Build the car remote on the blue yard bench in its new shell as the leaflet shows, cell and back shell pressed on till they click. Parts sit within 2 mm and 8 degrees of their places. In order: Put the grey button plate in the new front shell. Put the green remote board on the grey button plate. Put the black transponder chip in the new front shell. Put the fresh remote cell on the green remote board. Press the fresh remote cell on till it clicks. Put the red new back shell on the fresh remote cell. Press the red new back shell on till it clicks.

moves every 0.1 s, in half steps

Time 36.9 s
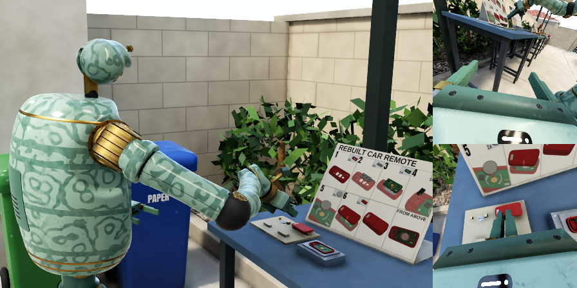C511 R564628613567562541551501414005e509595521 L436659687586507450450501413110e341615677

R531502396
R530502400499504502500
R527504410
R524506421498502499500
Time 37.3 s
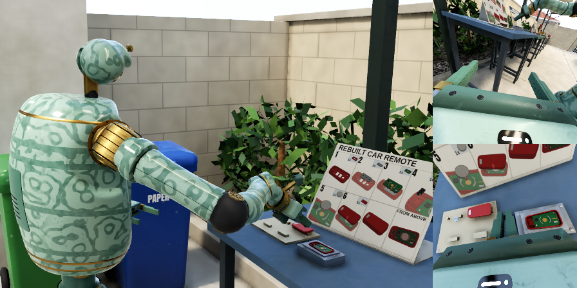C511 R571629593568562539549501413005e506589505 L436659687586507450450501413110e341615677

R520514437498502499500
R515524454500502500500
R508528471
R504524485
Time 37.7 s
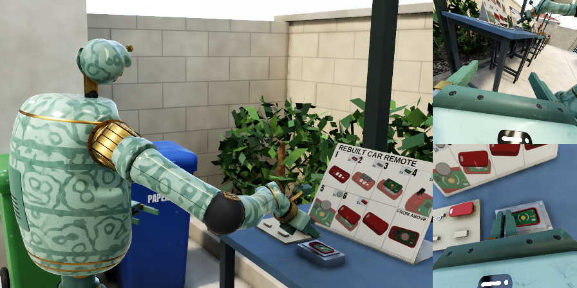C511 R574633582568562538548501412005e503588498 L436659687586507450450501413110e341615677

R502514492
hold
hold
hold
R500502500
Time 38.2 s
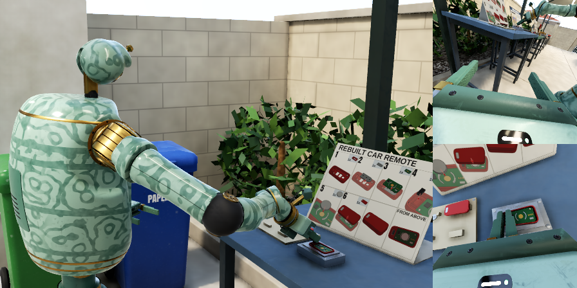C511 R574635581568562538548501412005e503588498 L436659687586507450450501413110e340615677

R500506500
hold
hold
hold
R500500500500500500507
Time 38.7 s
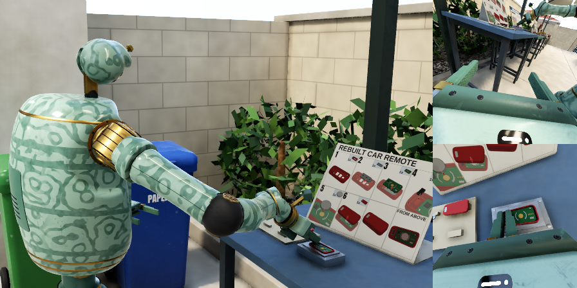C511 R574636581568562538548501412005e503589498 L436659687586507450450501413110e340615677

hold
hold
hold
hold
hold
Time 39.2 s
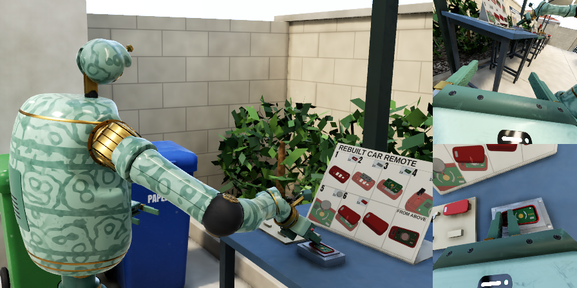C511 R574636581568562538548501412012e503589498 L436659687586507450450501413110e341615677

R498482508500500500517
R495464517500502500500
R492466537500510500500
R489480553500520500500
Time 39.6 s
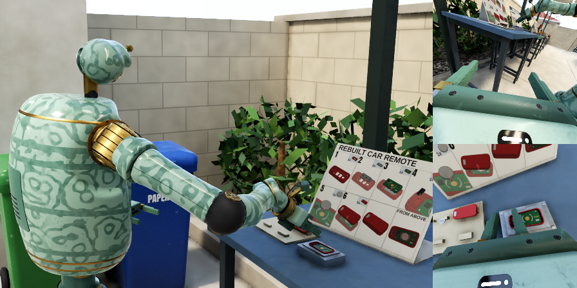C511 R573630587570562534543501410029e504588501 L436659687586507450450501413110e341615677

R485490569500530500500
R483496578500536500500
R481498582500536500500
R481498584499536498500
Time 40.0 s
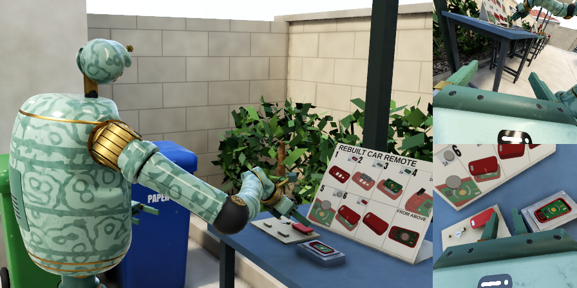C511 R570630601575563519523502403029e507597521 L436659687586507450450501413110e340615677

R479498583499538498500
R477498583500538500500e489516636
R479498583500536500500
R480498581500536500500
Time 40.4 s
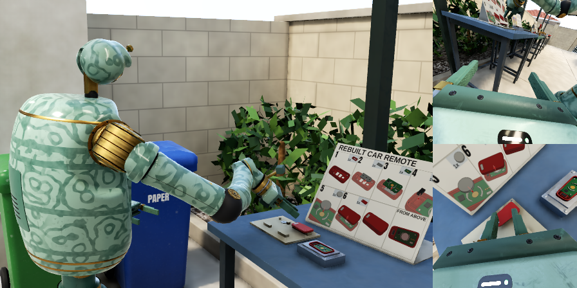C511 R565630620577563495493501400029e505601549 L436659687586507450450501413110e340615677

R479500575500536500500
R479506569501534498500
R482516559499524498500
R484528550500512500500
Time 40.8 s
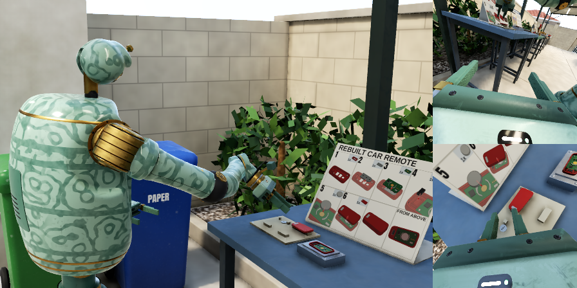C511 R561632634575563479472501404029e496596576 L436659687586507450450501413110e340615677

R491532533
R497530518
R500518506
R499506502
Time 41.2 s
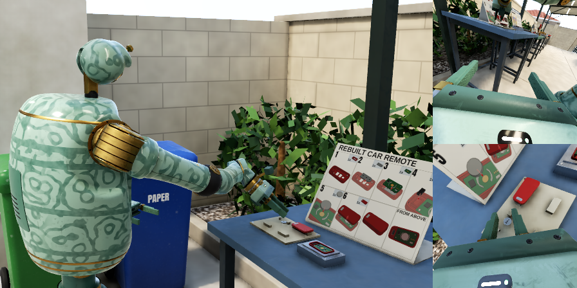C511 R560637638574563478471501404029e492593583 L436659687586507450450501413110e340615677

hold
hold
R500508500
R500516500
R498520499
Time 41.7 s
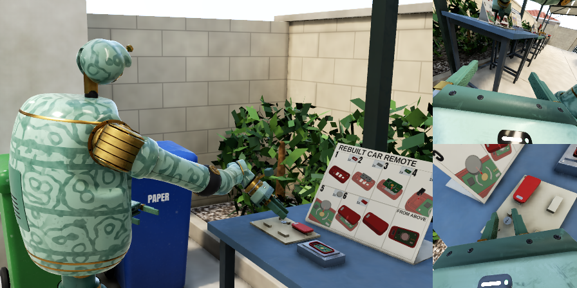C511 R560639638574563479471501404029e491593584 L436659687586507450450501413110e340615677

R498518499
R499516498
R498514499
hold
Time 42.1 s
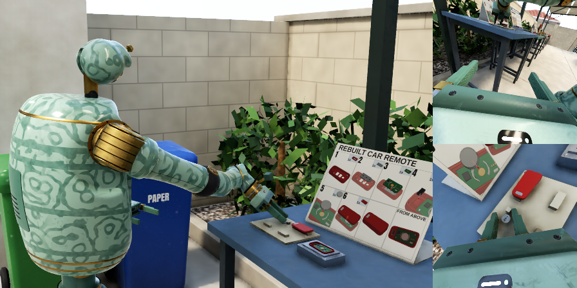C511 R560642638574563479471501404029e490594584 L436659687586507450450501413110e340615677

hold
hold
R500500500500500500497
R500500500500500500496
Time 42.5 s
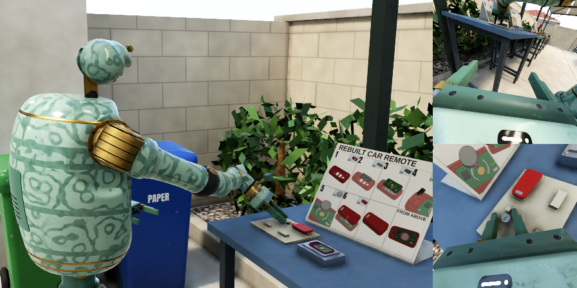C511 R560643638574563479471501404029e490594585 L436659687586507450450501413110e340615677

hold
R500500500500500500497
R501500498
R500498500500500500497
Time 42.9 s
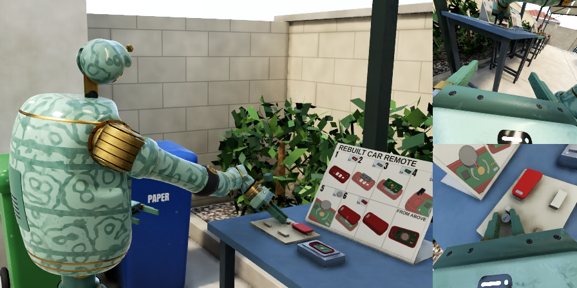C511 R560643638574563479471501404022e490594585 L436659687586507450450501413110e340615677

hold
R500500500500500500497
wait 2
R498500499500500500496
R498500499500500500509
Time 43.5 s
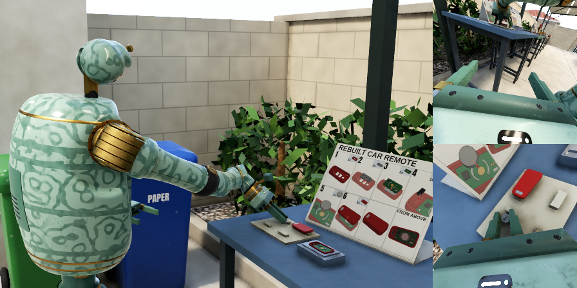C511 R560643638574563479471501404019e490594585 L436659687586507450450501413110e340615677

hold
hold
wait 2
R501480498
R502458494
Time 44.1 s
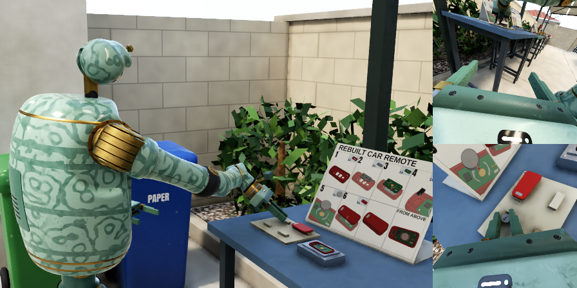C511 R560640638574563479472501404019e491594584 L436659687586507450450501413110e340615677

R507442481500498500500
R512438464500494500500
R518454441500482500500e549526404
R525476424498472499500
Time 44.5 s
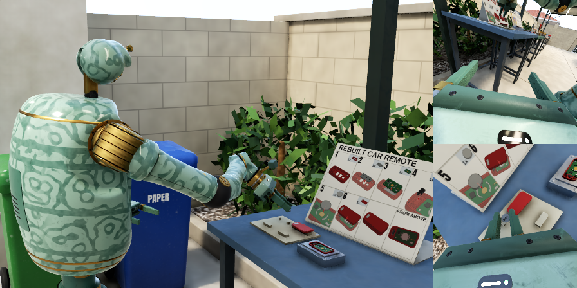C511 R563629629576563486481502402019e499598570 L436659687586507450450501413110e341615677

R527494410498466499500
R528500406500464500500
R527504404500464500500
R527502404500464500500
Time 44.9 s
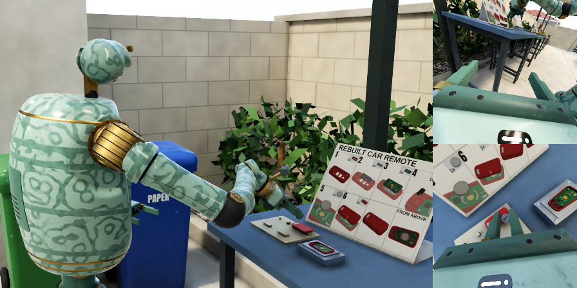C511 R569628609578562506507501400019e507600540 L436659687586507450450501413110e341615677

R527502404499462502500
R527502404499462502500
R527502404500464500500
R523502409500466500500
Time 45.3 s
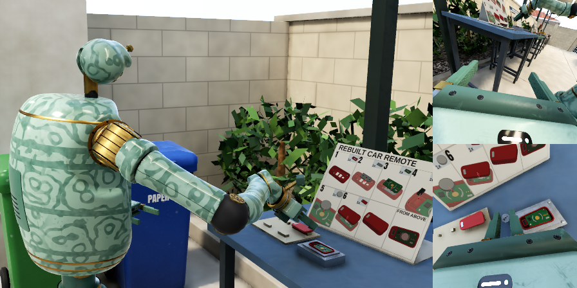C511 R574628589574562526532501405019e507593511 L436659687586507450450501413110e341615677

R519504422500468500500
R517508438500472500500
R513516452500482500500
R511524461
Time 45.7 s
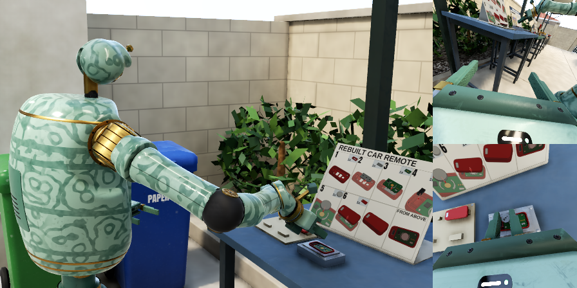C511 R578631577569562538548500412019e503585496 L436659687586507450450501413110e340615677

R506528472
R504524485
R502514492
hold
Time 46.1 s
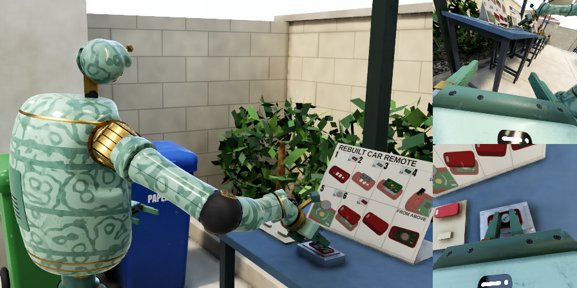C511 R578635574569562538548501412019e501586494 L436659687586507450450501413110e340615677

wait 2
R500502500
R502506501
hold
R500502500
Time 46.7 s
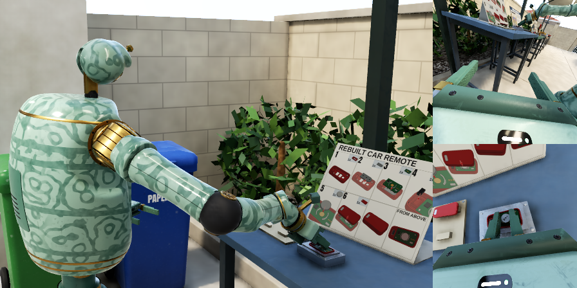C511 R579636574569562538548501412019e502586495 L436659687586507450450501413110e340615677

hold
hold
R500500500499500502510
R500500500499500502505
hold
